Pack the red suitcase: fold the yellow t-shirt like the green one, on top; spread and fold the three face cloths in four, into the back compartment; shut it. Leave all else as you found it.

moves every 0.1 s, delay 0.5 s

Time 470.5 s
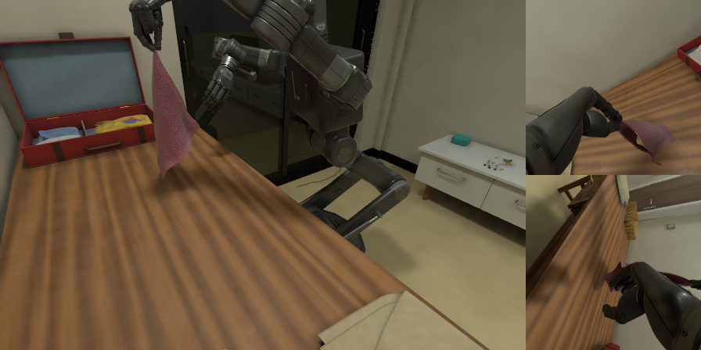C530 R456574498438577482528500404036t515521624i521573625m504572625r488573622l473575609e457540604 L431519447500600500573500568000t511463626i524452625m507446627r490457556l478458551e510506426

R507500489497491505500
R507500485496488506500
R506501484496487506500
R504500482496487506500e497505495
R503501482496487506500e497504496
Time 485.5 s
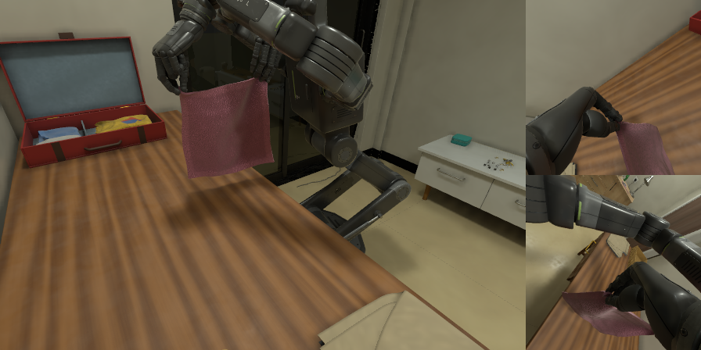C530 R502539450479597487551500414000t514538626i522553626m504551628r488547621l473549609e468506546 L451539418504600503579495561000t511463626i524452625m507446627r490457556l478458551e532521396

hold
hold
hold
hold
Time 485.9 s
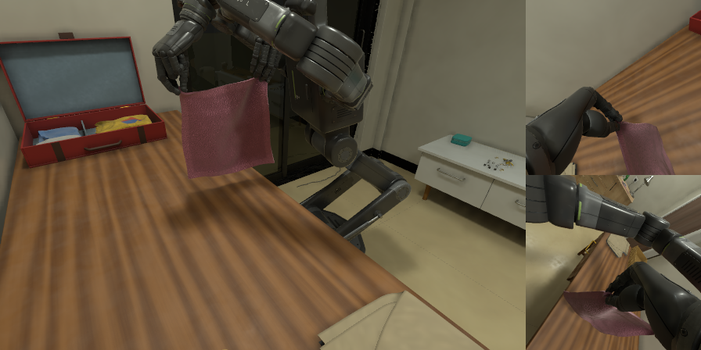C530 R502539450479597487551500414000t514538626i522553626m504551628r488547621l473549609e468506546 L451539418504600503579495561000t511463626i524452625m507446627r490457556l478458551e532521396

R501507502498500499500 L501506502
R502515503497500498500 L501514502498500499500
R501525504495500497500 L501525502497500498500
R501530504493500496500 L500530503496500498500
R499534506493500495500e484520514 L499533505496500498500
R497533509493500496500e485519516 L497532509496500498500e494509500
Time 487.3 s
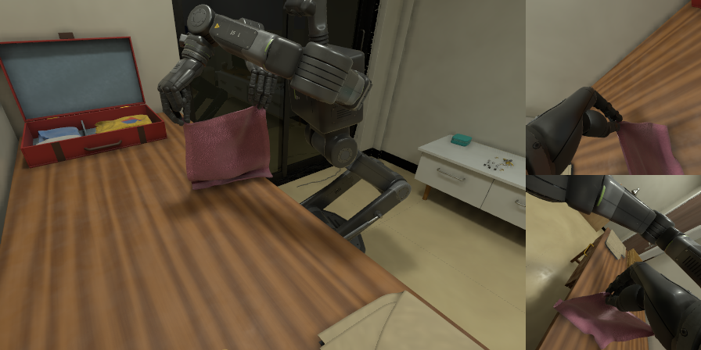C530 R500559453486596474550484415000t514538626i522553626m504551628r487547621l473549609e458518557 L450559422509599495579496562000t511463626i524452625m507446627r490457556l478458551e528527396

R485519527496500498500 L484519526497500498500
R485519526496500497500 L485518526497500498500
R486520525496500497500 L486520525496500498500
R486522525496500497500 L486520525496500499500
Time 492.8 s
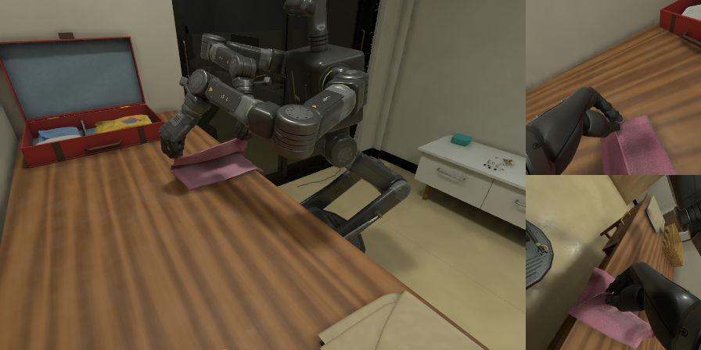C530 R486594475469595504550519416000t514538626i522553626m504551628r487547621l473549609e452534563 L436594443491597524580493560000t511463626i524452625m507446627r490457556l478458551e519558398

R509517487505500503500e508517473 L510516486507500505500e528505491
R506512492503500503500e505516482 L506511492505500504500
R503505497 L503505497503500502500
R502501500 L502502500
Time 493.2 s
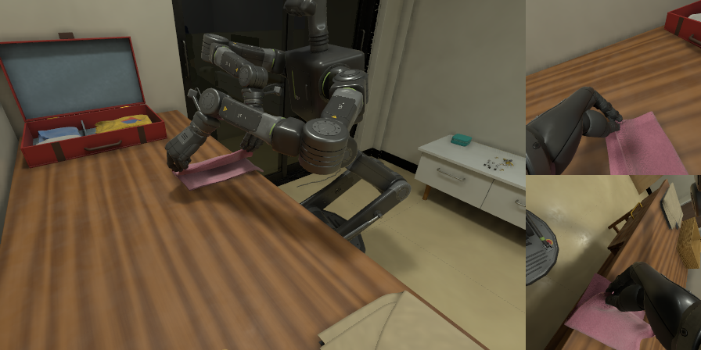C530 R492601467462592514548532418000t514538626i522553626m504551628r487547621l473549609e456533546 L441601435484592535580492559000t511463626i524452625m507446627r490457556l478458551e533563390

hold
hold
hold
hold
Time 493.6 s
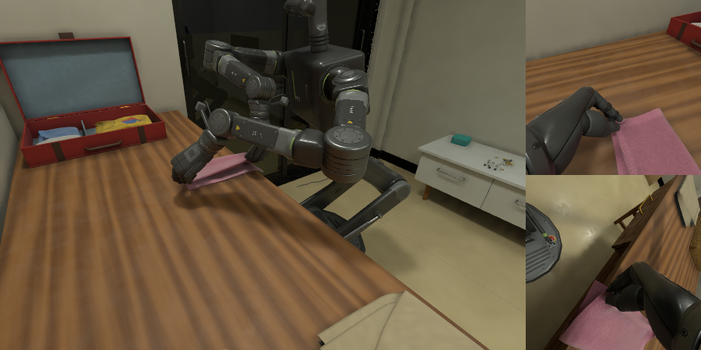C530 R494607462459589520546539421000t514538626i522553626m504551628r488547621l473549609e459538535 L444606430478588543581491558000t511463626i524452625m507446627r490457556l478458551e544565387

hold
R500499503 L499499503
hold
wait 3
R502499500e500506498 L501500500
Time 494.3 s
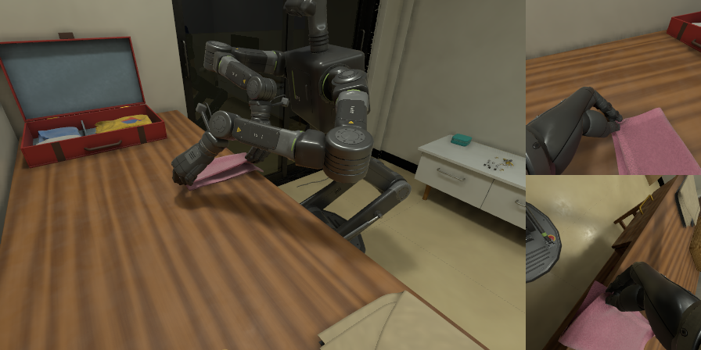C530 R495607462459589519546539421000t514538626i522553626m504551628r488547621l473549609e459538534 L444607430478587544581491558000t511463626i524452625m507446627r490457556l478458551e545566386

R503499499e500510497 L502501499
R505500499e500512496 L503502497
R505501498e501512495 L503502496
R505501499e501512496 L502502497
R503500499e501511497 L501500498
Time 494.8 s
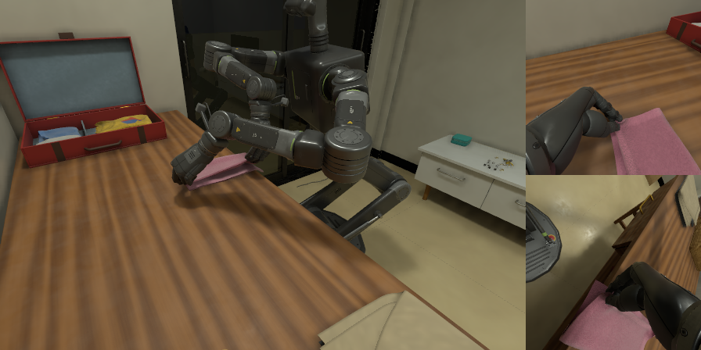C530 R494607462459589519546539420000t514538626i522553626m504551628r488547621l473549609e459538534 L444607431478587544581491558000t511463626i524452625m507446627r490457556l478458551e544566387

L501500500
hold
R501498501
hold
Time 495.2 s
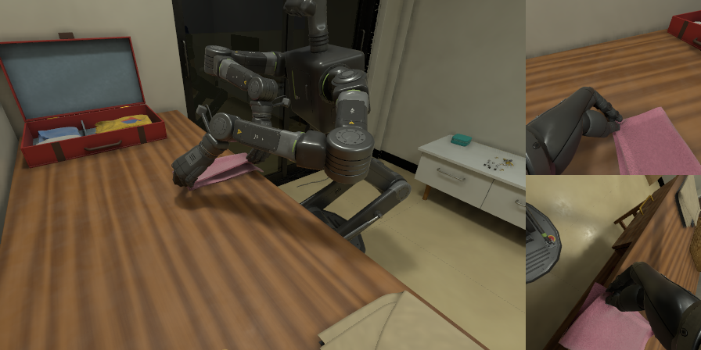C530 R496608461459589519546539421000t514538626i522553626m504551628r487547621l473549609e459543533 L444608429478587544581491558000t511463626i524452625m507446627r490457556l478458551e546566386

hold
hold
R501499501t502518494i499492497m501493496l500501500e500506499
R502499500t501509497i499499499m500501498r499507502l498506501e499510499 L501498499t505488497i500498500m500504497r500501502l500501501
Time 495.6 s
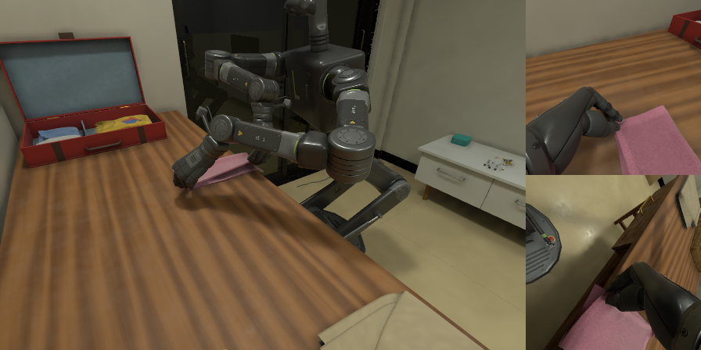C530 R496608461459589519546539420000t514538626i522553626m504551628r487547621l473549609e459545533 L445609429478587544581491558000t511463626i524452625m507446627r490457556l478458551e546566386

R502499500499500499500t501492499i499513501m500513499r499517502l497519501e500512499 L501498498t505502499i501488502m500493498r500501504l501502505
R503498499t500480499i499522499m500520499r499526500l499525501e500511499 L501498497t504511499i501481501m500485499r500504507
R504496498499500499500t501477499i500521499m500525500r500520499l501523499 L501497496t504514499i500480501m499485499r500502508l501502507
R505497497498500499500t500484499m500515499r501510499 L502497495i499484499
R506496496498500499500t500494499r501507500l502506499 L502495493t500506500i500492499m500496500
R507495496497500499500r501504500 L502494492t500501500i500498499
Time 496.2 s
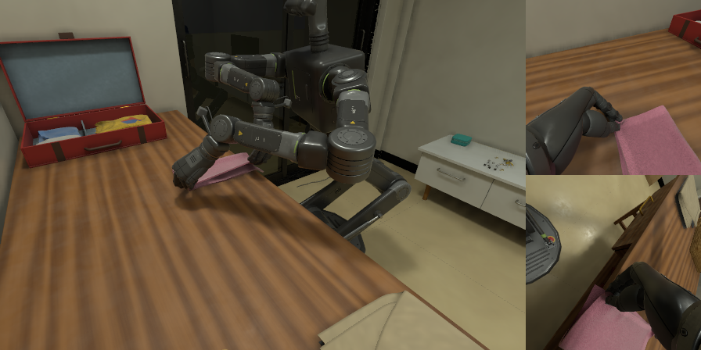C530 R497608460459589519547539420000t514538626i522554626m504553627r487550622l472552610e459547533 L445609428478587544581491558000t511463626i524452625m507446627r490457557l478459552e546566386

R509494495497500498500 L502494491r500500501
R510492494496500498500 L503492489m500501500
R510491493496500498500 L503491488
R510488493496500498500e503492495 L503488487
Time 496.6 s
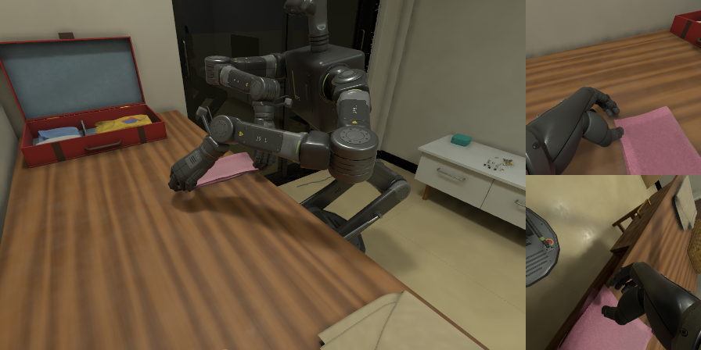C530 R498607459460590517547536420043t515518624i521576625m504576626r487573622l472577609e459550532 L445608426478587544581491558030t515475625i523431626m506430625r490460565l479461559e547565386

R509484493497500498500e503488496 L503484489
R508481495497500498500e502488497 L503481490
R504482498497503497500 L503482494498501499500
R499484502497507496500 L502486497496501498500
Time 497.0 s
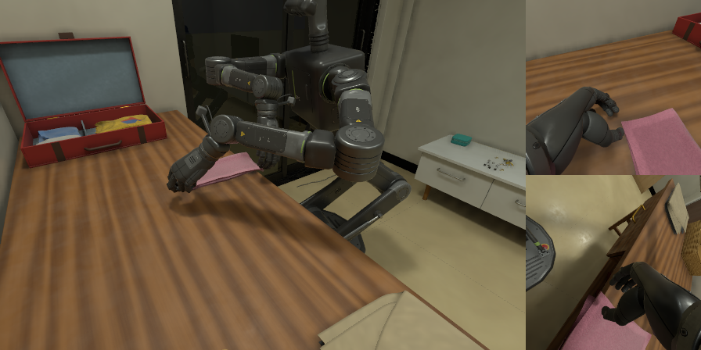C530 R501605457462591514548533419044t515517624i521577625m504576626r488576622l473578610e460550531 L446606423478587544581491558030t515476625i524431625m507430626r490460566l479461559e549564385

R493481505497511494500e494489513 L502485498493502498500
R490479507496514492500e493481518 L503484497491502498500
R488478509495515492500e492483521 L504482496490503497500
R488481510496516492500e491493521 L504482497489503497500
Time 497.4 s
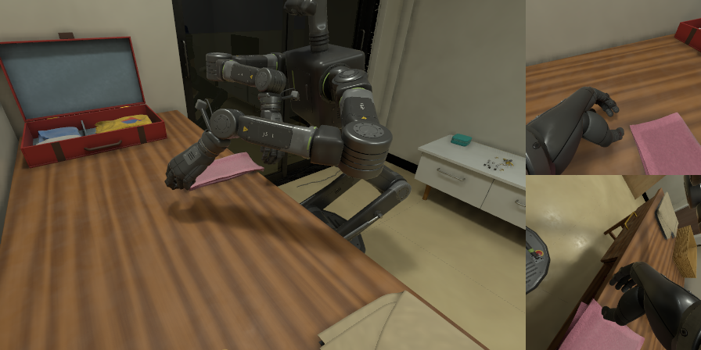C530 R505599453465593510549527417044t515517624i521577625m504576626r488576622l473578610e461546529 L447600417478587543581491558030t515476625i524431625m506431625r490460566l479461559e552562384

R487484511496516491500e491500521 L503483497490503497500
R485488511495516492500 L504484497490502497500
R484491513494515494500 L504484496490503497500
R484493515493515497500 L504485497491504497500
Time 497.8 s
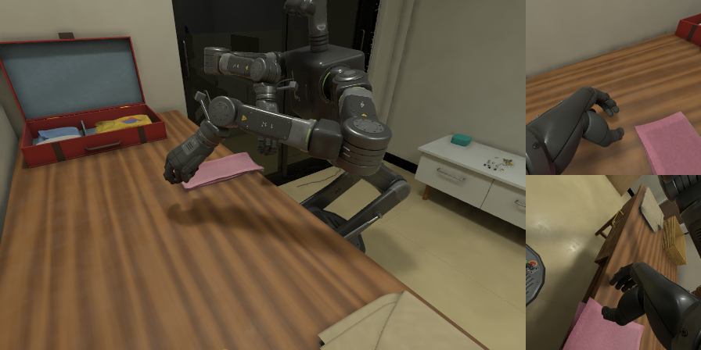C530 R503593454473596510539520410044t515517624i521577625m504576626r488576622l473578610e459542534 L448596415481591537582494557030t515476625i524431625m506431625r490460566l479461559e551560384

R482495517492516498500 L504486496493506499500
R480496519491516498500 L505486496495508500500
R478496521491516498500 L505486495496510501500
R478496522492516499500 L505486496496510501500
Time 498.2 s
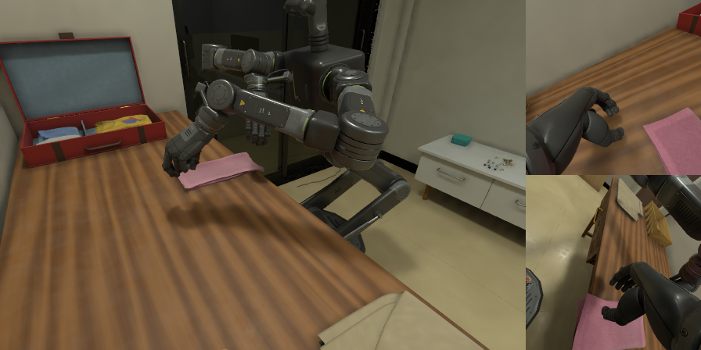C530 R498587458486599508521511403044t515517624i521577625m504576626r488576622l473578610e455540543 L449590413486596525584498555030t515476625i524431625m506431625r490460566l479461559e549557384

R476497523492516499500 L506487496496510501500
R475498523492515498500 L507487496496510501500
R474498524492516498500e499508537 L507487497496510501500
R475499524492516499500 L506487497496509501500
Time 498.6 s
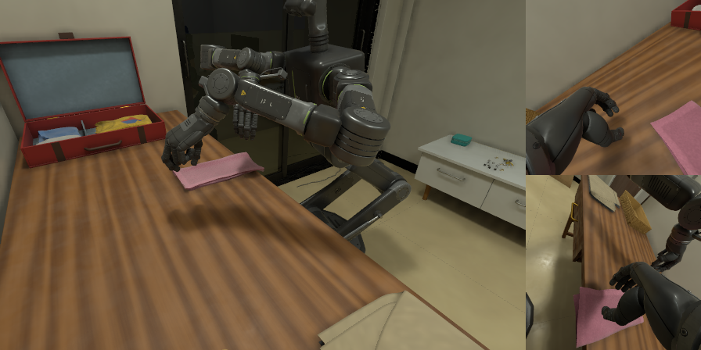C530 R490585465492600498497498400044t515517624i521577625m504576626r488576622l473578610e452542555 L451584410490598515589502546030t515476625i524431625m506431625r490460566l479461559e549555384

R476499523493516500500 L507488497496509501500
R475500523494517500500 L507489497496510501500
R474500522496518501500 L508489497496510500500
R474500523497518502500 L508489497497510500500
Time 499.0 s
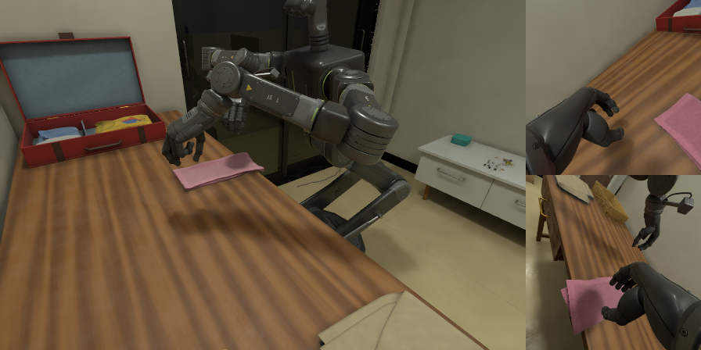C530 R480584473493599489475487404044t515517624i521577625m504576626r488576622l473578610e450546569 L453579408491599511594505533030t515476625i524431625m506431625r490460566l479461559e552553384

R475502523497517503500 L508489497497510501500
R473502523497517503500e504503518 L508489497496510501500
R472503524498518503500e504502517 L508490498496510501500
R472503523498518502500e504503515 L508491498496510501500
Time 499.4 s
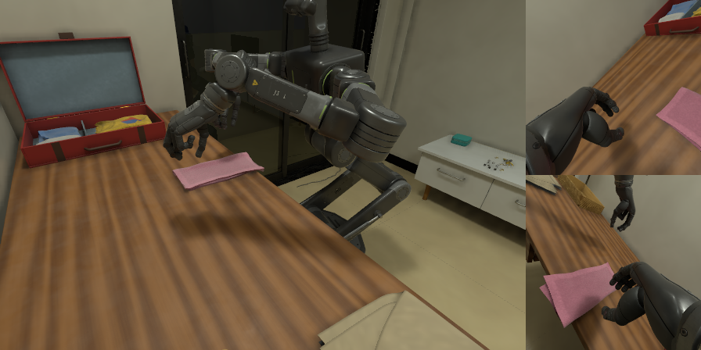C530 R470584482490598481454479414044t515517624i521577625m504576626r488577622l473578610e450549582 L455575407490599507598508520030t515476625i524431625m506431625r490460566l479461559e555552383

R478503519498514502500e503504512 L507493499497508501500
R484503514498510501500 L506495499498505500500
R492501508499505501500 L503496500499503500500
hold
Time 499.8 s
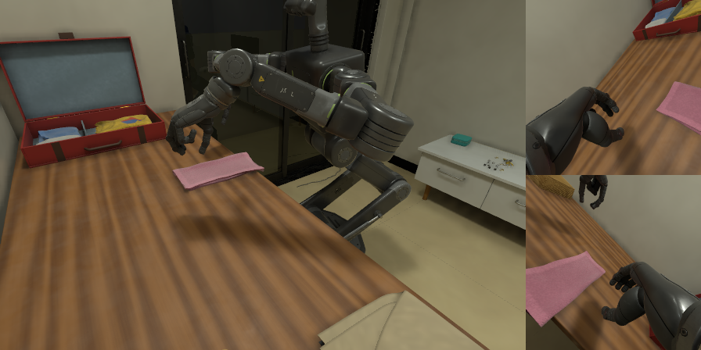C530 R459585490482596480436474428044t515517624i521577625m504576626r488577622l473578610e452551590 L458571405491599503599509506030t515476625i524431625m506431625r490460566l479461559e558552383

hold
R501499501
hold
B496501504
